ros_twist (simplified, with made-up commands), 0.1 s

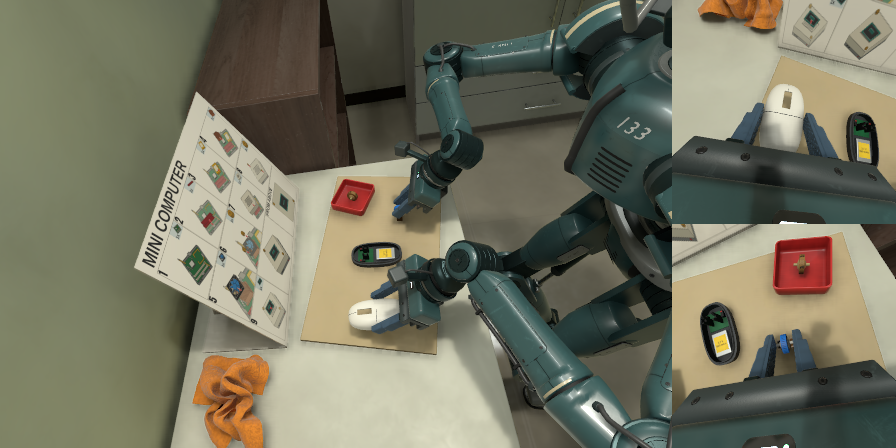R 465 -46 46, 58 -8 -81, -15 -99 0, 24. L 516 215 70, 72 1 -69, 0 -100 -1, 55. Base. Camera 468 554 764, 15 -61 -78, -99 -3 -17

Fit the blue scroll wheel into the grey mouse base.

right_twist: {linear: {x: 0.031, y: 0.042, z: 0.094}, angular: {x: 0.00, y: -0.08, z: 0.09}}
right_gripper: {position: 0.021}
left_twist: {linear: {x: 0.000, y: 0.000, z: 0.000}, angular: {x: 0.00, y: 0.00, z: 0.00}}
left_gripper: {position: 0.053}
cmd_vel: {linear: {x: 0.000, y: 0.000}, angular: {z: 0.00}}
